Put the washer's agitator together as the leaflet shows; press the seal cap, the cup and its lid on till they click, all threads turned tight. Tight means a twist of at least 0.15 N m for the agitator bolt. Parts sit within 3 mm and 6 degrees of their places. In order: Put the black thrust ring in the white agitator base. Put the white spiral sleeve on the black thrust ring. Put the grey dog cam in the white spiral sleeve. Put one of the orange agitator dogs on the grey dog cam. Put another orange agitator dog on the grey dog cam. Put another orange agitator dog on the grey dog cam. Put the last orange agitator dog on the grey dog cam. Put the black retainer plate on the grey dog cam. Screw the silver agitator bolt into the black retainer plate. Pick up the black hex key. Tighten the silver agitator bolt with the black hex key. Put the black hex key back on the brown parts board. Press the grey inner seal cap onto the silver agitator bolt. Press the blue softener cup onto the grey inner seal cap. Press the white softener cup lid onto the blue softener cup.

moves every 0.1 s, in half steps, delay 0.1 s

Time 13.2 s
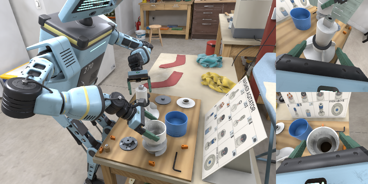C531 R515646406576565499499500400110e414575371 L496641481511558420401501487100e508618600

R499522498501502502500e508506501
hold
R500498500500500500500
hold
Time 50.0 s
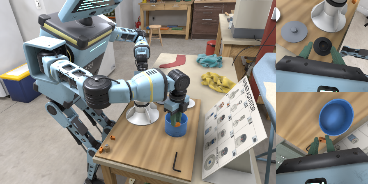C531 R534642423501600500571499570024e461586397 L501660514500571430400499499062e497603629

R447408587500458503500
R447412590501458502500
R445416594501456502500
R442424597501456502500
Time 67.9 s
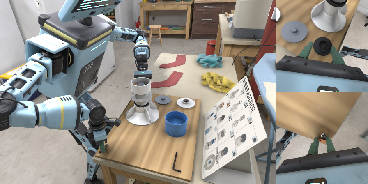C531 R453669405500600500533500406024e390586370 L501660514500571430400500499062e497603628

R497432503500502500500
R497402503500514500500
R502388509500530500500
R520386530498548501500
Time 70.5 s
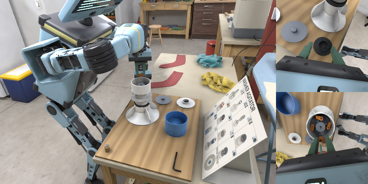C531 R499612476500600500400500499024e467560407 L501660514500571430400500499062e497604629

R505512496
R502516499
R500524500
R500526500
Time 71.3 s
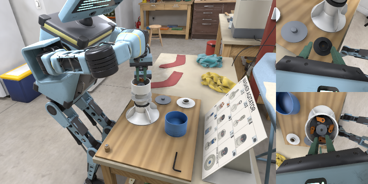C531 R500619476500600500400500497024e467564406 L501660514500571430400500499062e497604629

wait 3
R500502500502498499500
R501506502
R503508503500498500500
R503508503500498500500
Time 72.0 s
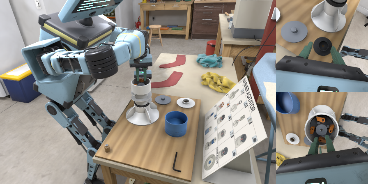C531 R500620476500600500400500495024e467565406 L501660514500571430400500499062e497604629

R501508502500498500500
R500508500
R500510500
R500510500
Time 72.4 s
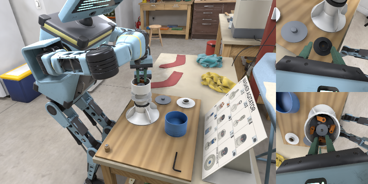C531 R500622476500600500400500495024e468566406 L501660514500571430400500499062e497604629

R500508500
hold
hold
hold
R500500500500500500510 L495500484500490500500
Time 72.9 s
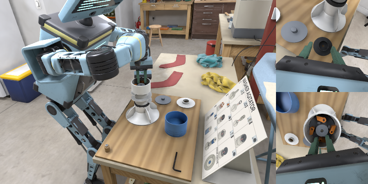C531 R501623476500600500400500495024e468566406 L501660514500571430400500499062e497604629

R500500500500500500503 L492502468499482498500
L492500468499482498500
R500494500 L495500475500484500500
R499468498500494500500 L497500484498490501500
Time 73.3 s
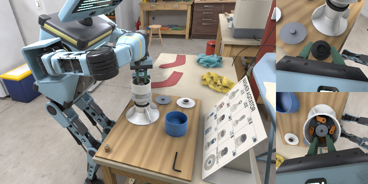C531 R500623476500600500400500495027e468566406 L500660509509571430401500488062e498611623

R498442494500482500500
R497440490500458500500 L499500498499498498500
R492454484500436500500
R482472471500422500500
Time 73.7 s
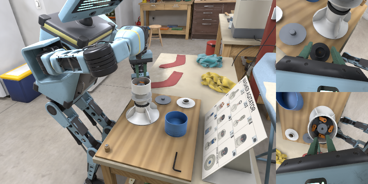C531 R500612474500600500404500472027e465562404 L499660507511570430401500484062e497613623

R474488459500416500500
R471498449500414503500e466510455
R469502446500414503500
R466504445500414500500
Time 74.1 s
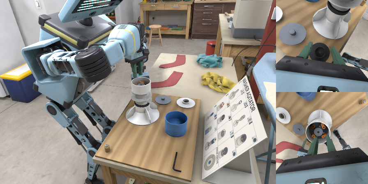C531 R494609465500600501440500420027e458564395 L499660507511570430401500484062e497613623

R466506445500414500500
R467512444498414501500
R469514446500414503500
R470518447500414503500e448520462
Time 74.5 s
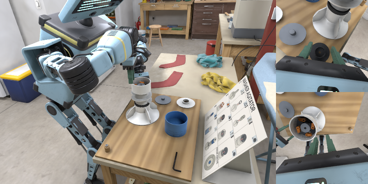C531 R487611452500600500502500400027e448570385 L499660507511570429401500484062e497613623

R469522450500414500500
R471526452500414500500 L500500500
R471530452500414503500
R473530455501412502500
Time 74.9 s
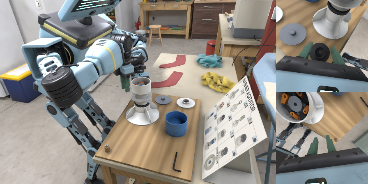C531 R480616441500600500563500422027e436576378 L499660507511570429401500484062e497612623

R475534456500412500500
R473536457500414500500
R473538457501414502500e445516483
R476542458498414501500e446512485
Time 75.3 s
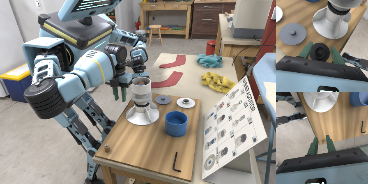C531 R474624431500600500597500477027e423581373 L499660507511570429401500484062e497613623

R477544459500414500500e443512487
R476544461501414502500
R476546461500414500500
R477548462500412500500
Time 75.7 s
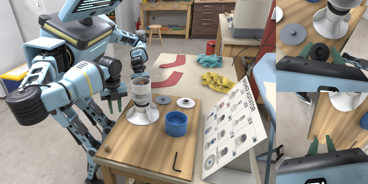C531 R469634422500600500591500542027e410584370 L499660507511570429401500484062e497613623

R477548462500412500500
R477548462500414500500
R477548462500414500500
R478548461500414500500
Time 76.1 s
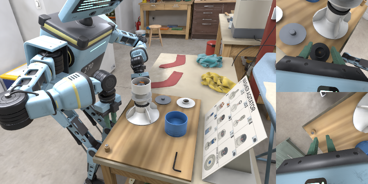C531 R464645413500600500546500589027e399586370 L499660507511570429401500484062e497613623

R478546461500416500500
R481540467500426500500
R484532474500440500500
R490518485500466500500
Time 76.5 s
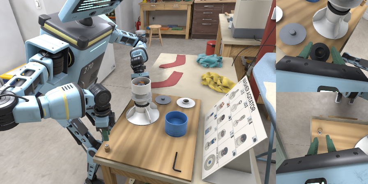C531 R459655405500600500488500599027e391586370 L499660507511570429401500484062e497613623

R496506495500488500500
hold
hold
L500518503
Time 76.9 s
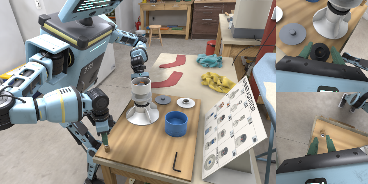C531 R458656404501600500478500598027e391586370 L499660507511570430401500484062e497613623

L498536507
L498538507503500500500
L500530503
L500516500500500500500e500502497
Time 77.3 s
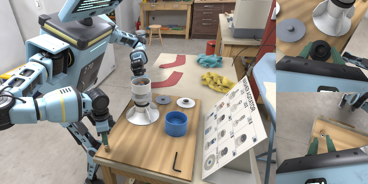C531 R458656404501600500478500598027e391586370 L499666508512571430401500484062e496616623

hold
hold
hold
L500500500500500500471
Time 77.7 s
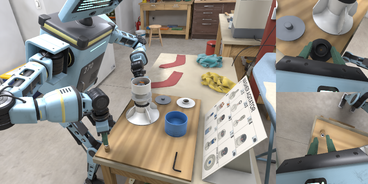C531 R458656404501600500478500598027e391586370 L499668508511571430401500484062e496615623

hold
hold
hold
hold
